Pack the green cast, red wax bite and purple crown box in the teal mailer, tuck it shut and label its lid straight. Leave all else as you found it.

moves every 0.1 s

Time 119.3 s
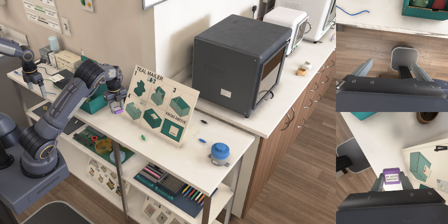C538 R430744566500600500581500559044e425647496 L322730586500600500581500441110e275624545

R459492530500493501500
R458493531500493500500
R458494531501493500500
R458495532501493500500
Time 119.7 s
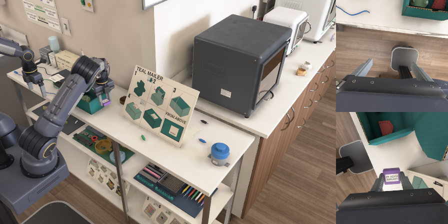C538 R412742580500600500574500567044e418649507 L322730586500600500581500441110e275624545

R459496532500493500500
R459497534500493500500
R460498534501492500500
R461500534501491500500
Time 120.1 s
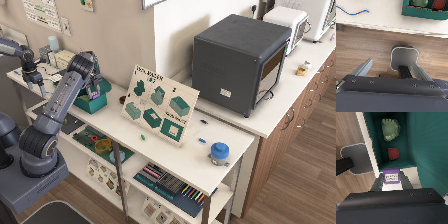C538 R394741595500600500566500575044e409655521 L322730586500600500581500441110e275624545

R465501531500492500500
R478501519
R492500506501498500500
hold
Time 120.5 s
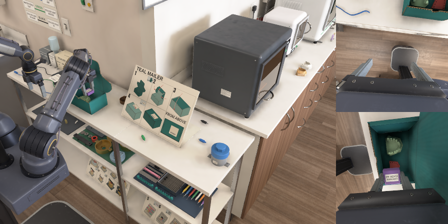C538 R386741602500600500561500579044e402661529 L322730586500600500581500441110e275624545

hold
hold
hold
R501499498
R502499498
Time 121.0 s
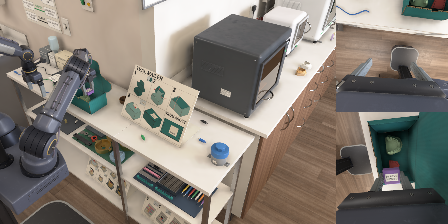C538 R386741602500600500561500579044e402660528 L322730586500600500581500441110e275624545

hold
hold
hold
R504513503500501500500
R507527507
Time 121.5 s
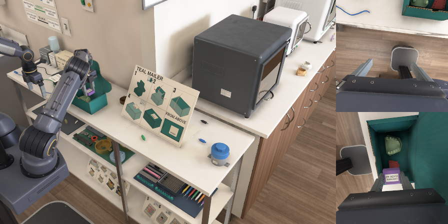C538 R387743603500600500562500579044e402662529 L322730586500600500581500441110e275624545

R505533505
R502532501e504518508
R500533498e505518507
R500532498 L500499498
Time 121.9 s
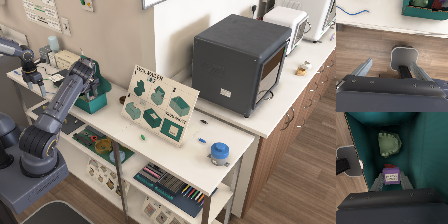C538 R389758604500600500562500579044e404670533 L322730586500600500581500441110e275624545

R500522499
R500512499500500500510
hold
hold
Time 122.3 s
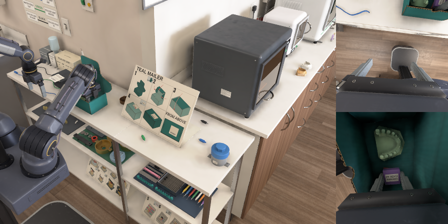C538 R389765604500600500562500579044e404674535 L322730586500600500581500441110e275624545

R500499499
hold
hold
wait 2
R500479499
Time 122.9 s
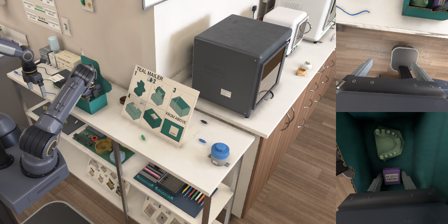C538 R389765604500600500562500579054e404674535 L322730586500600500581500441110e275624545

R500458499
R500448499
R501452495500501500500
R506462483500507500500
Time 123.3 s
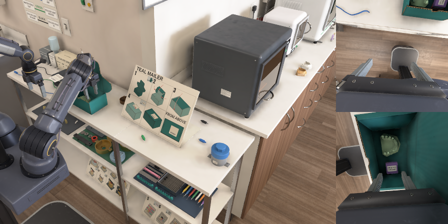C538 R389746604500600500562500578054e403664530 L322730586500600500581500441110e275624545

R511472469500515500500
R516484458500520500500
R518490452500522500500
R519493450499523500500
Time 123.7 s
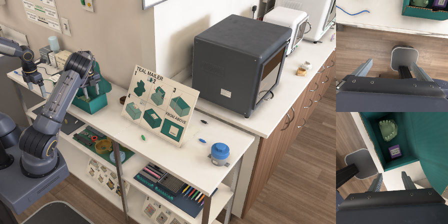C538 R394738590500600500578499562054e408649516 L322730586500600500581500441110e275624545

R518494451499523501500
R518494451500523501500
R519493450500524500500
R518493450499524500500
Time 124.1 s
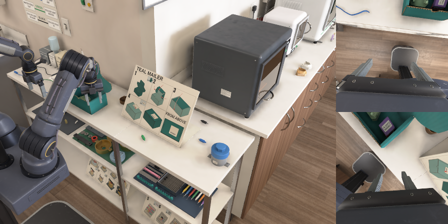C538 R402736569500600501595500531054e411638498 L322730586500600500581500441110e275624545

R517493452499523500500
R518494451499523500500
R518493451500523500500
R518493451500523500500
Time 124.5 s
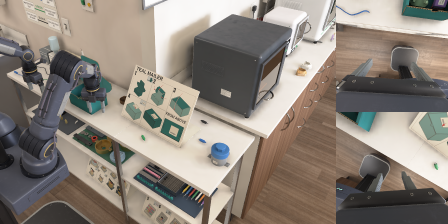C538 R410733545500600500600500492054e409630480 L322730586500600500581500441110e275624545

R518493452499522500500
R518494451499523500500
R517494452500523500500
R518493450500523500500
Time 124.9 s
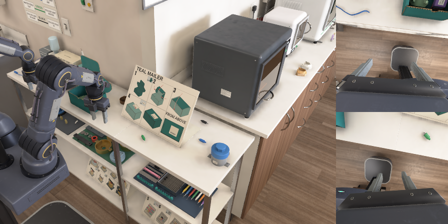C538 R418730524500600500591500458054e404626462 L322730586500600500581500441110e275624545

R516494454499521500500
R510496472499513500500
R503499491
hold
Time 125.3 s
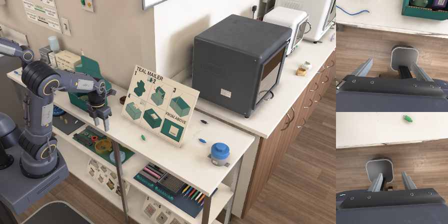C538 R423729512500600500580500440054e400625452 L322730586500600500581500441110e275624545

hold
R499499500500500500500
hold
B499504499
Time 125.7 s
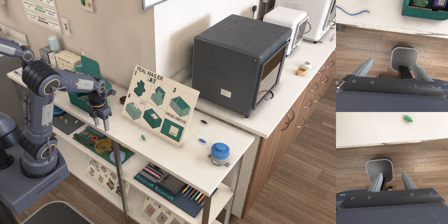C538 R423729512500600500580500441054e400625452 L322730586500600500581500441110e275624545

B497515498
B494529497
B492542495
B490551494
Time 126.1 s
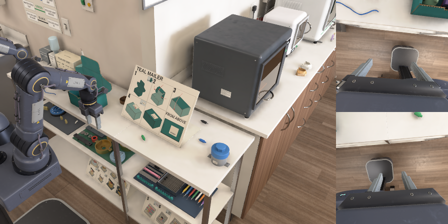C538 R413729516499600500580500440054e389625456 L313730590500600500580500440110e265624550

R499499500 B489555494
B489552494
B491545494
B493533496
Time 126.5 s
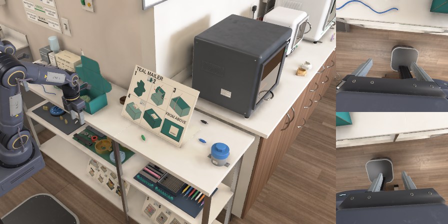C538 R390728525500600500579500438054e368625465 L292730601500600500579500439110e246624561

B496518498
hold
hold
hold
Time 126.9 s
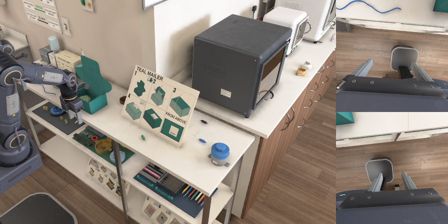C538 R389729525500600500578500438054e364625466 L291730602500600500579500438110e242624563

hold
hold
hold
hold
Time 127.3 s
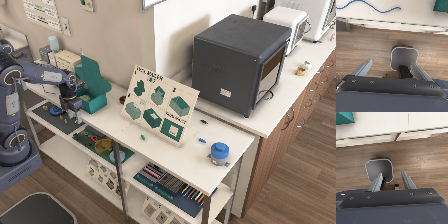C538 R389729526500600500579500438054e364625467 L291730602500600500579500438110e242624563

R508495519502488499480 L516496514504512496460
R517491540505476497500 L532493529508524492460
R521491549506472497500 L540493536508528491460
R520491548506472497500 L540493535507528490500
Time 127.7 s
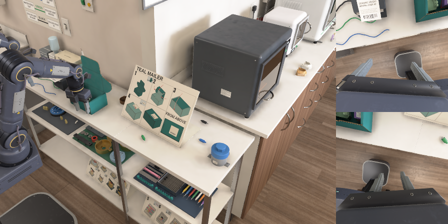C538 R396725542502600506595500467040e369626474 L304728614512599507554499416103e247625567

R518490546506472498500 L539492533507528489500
R518489546507471499500 L539491532506528487460
R519490547507472500500 L539491532504528487460
R518490547507472500500 L539491531503528487464
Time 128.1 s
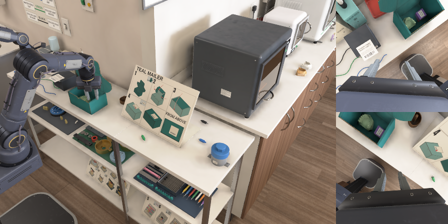C538 R404721563498599516600501510034e377631485 L322724629532595504514500401068e254628577

R518490546507472501500 L539491531501529487500
R517489546507472501500 L539491530500529486500
R517490546507472502500 L538491529498528486500
R516490546506472503500 L538490528497528487500
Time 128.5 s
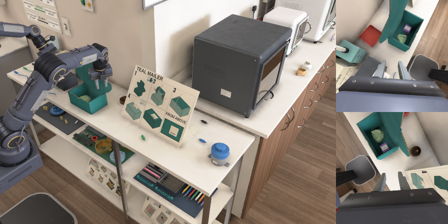C538 R413717583486597522586501551034e388641498 L339720642548586485471499404034e260639594

R515491540505475503500 L533492525497525489500
R513491535505478503500 L529493521496522490500
R509497530504481502500 L526497515496519492500
R503511527503485502500 L526508506497514494500
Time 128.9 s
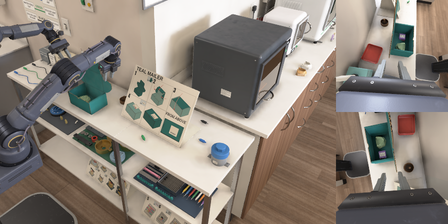C538 R418715599475594521566500575034e395656514 L352719651551578464442500418034e272659609

R499518519502491501500 L523514498498508496500
R498511508 L512509496500503498500
R498501501501499500500
L499498498500500500500
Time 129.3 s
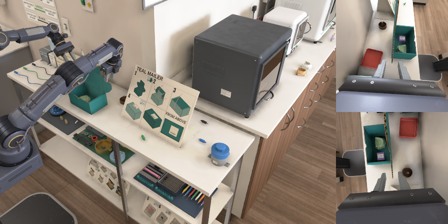C538 R417720602473594521561500579034e396662521 L357722650551576461438501421034e278666612

hold
R500500499
R499503499 L501502498
R496511502 L505508494
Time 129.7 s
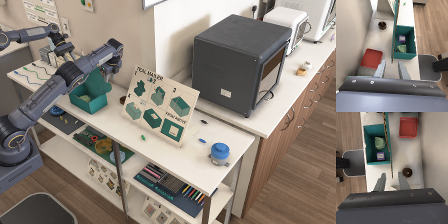C538 R417721603473594521561500579034e396663521 L357724649551576460438500421034e278666612

R494519504500500499500 L509515491
R493522504 L511518490
R494518503 L509515491
R497510501 L505508494
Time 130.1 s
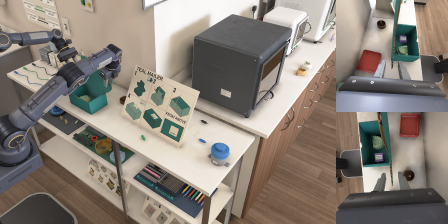C538 R415729605473594521561500579034e396664522 L362731646551576460438500421034e280668612

L501501497501499500500
hold
R499499498500500500466 L499499499500500500466
R499499499
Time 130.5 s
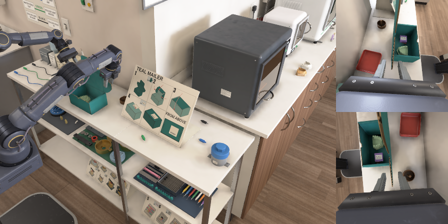C538 R415730605473594521561500579034e396665522 L362731646551577461439500421034e280667612

hold
hold
hold
hold
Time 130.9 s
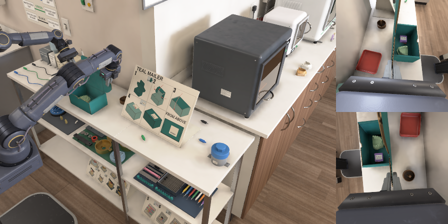C538 R415730605473594521561500579003e396665522 L362731646551577461439500421002e280668612

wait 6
R499499499
L499498499
hold
hold
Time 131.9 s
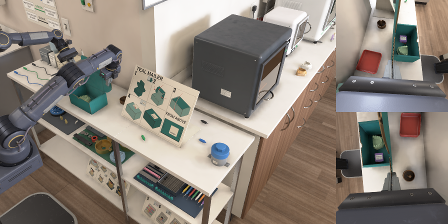C538 R415730605473594521561500579002e396665522 L362731646551577461439500421002e280667612

hold
L499499498
Le508498496
Le513496494
Le513497494
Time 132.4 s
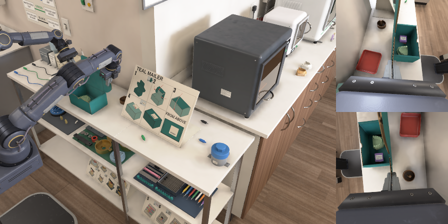C538 R415730605473594521561500579002e396665522 L362731646551576461439500421002e282666611

Le513498494
R498499498500504500500 L498499498500496501500
R496499495500511500500 L496499494501489500500
R494499494501517499500 L494499491501483500500
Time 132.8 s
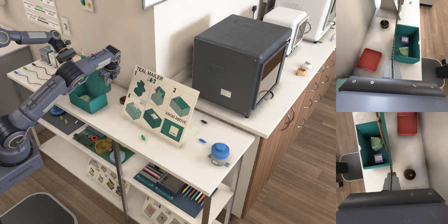C538 R414730604476594524570500572002e396662520 L361731644555576467448501415002e282660607

R493499493501519499500 L494499490501481500500e487471484
R493499494501519500500 L495499490501481500500
R493500495500519500500 L496499490500481500500
R492500495500519500500 L497500489500481500500
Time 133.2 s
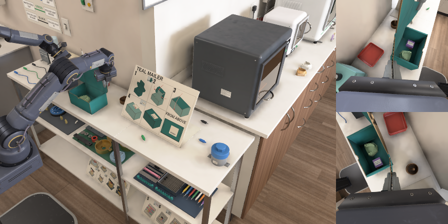C538 R411730602484594531587499549002e394654513 L359731640563576485475501403002e275648600

R492499495500519500500 L498500489500482500500
R492499496501519499500 L498500489500482500500
R492500497501519499500 L499499489500481500500
R492500497501519500500 L499499489500481500500
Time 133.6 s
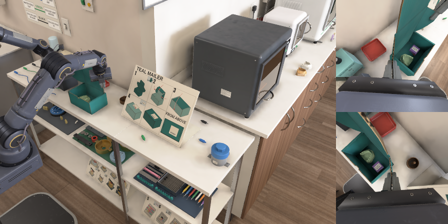C538 R408730601494593535598498521002e389647510 L358731636566575504504502400002e272641593

R492500498501519500500 L500500489500482500500
R492499498500518500500 L501500490500482500500
R491499499500519500500 L502500490500481500500
R492500499501519500500 L502500490500482500500
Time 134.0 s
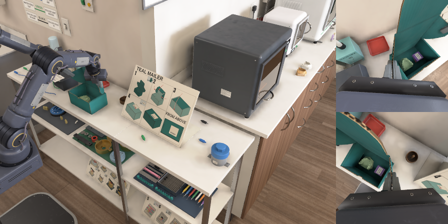C538 R404730600504593536600498492002e382641511 L359731632562575523532502405002e274635585

R492500500501518500500 L503500490500482499500
R492500500501518500500 L504500490500482499500
R492500501501519500500 L504500490500482500500
R492500501501519500500 L505500490500482500500
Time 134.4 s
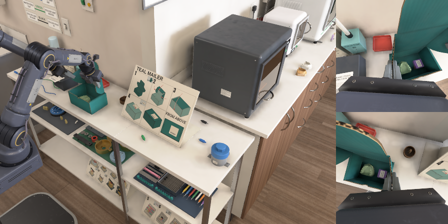C538 R401730601515593535593499465002e373638514 L361731628554574540558502418002e284631573

R492500502501519500500 L505501491500482499500
R493500502501519500500 L506501492500481499500
R493500503501518500500 L506501492500481500500
R494501501503514498500 L505502493502486498500
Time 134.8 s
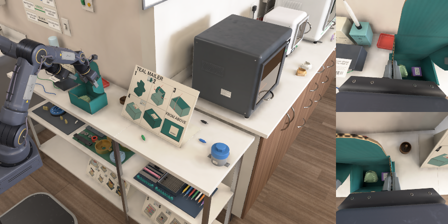C538 R398730602524592531580500440002e364636519 L364731625542573554578501437002e303634549

R494503497507508495500 L500506494506493495500
R493506495511502492500 L493510495510498493500e475492549
R492508493512500490500 L491510494513500491500e477498558
R492510492513500489500 L493511494513500490500e497510539
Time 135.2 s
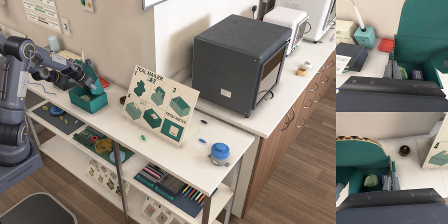C538 R396733600536581546578500438002e353633520 L362735623549557566580500440002e298634562

R494513491514501489500 L495512493514500489500
R495512491513501490500 L496512493513500490500
R495510493511501491500 L497510495512500492500
R496509495509501492500e443536529 L498509496510500493500
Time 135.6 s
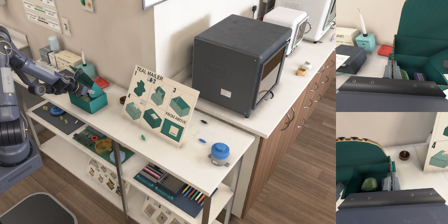C538 R394737597547565560578501437002e324640531 L360740620556535575580499440002e307642569

R498508496508500493500e456535524 L499508497508500494500e519522510
R499506497506500494520 L499506497506500495500e513518510
R499503498 L499502498503500498500e505509505
hold
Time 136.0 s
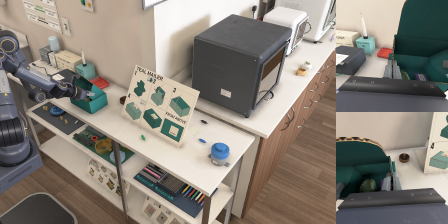C538 R393739597551557564578501437013e311651538 L360742620558526577580499440002e313650572

hold
hold
hold
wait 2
R492488486500500500538
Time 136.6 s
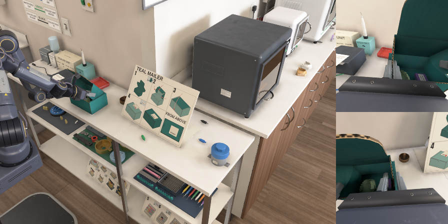C538 R393740597551557564578501437022e311651538 L360742620558526577580499440002e312649572

R488477472499500501500
R504474466496500504500e524458464
R527478466491500507500e559450459
R529484474490498507500e570456457
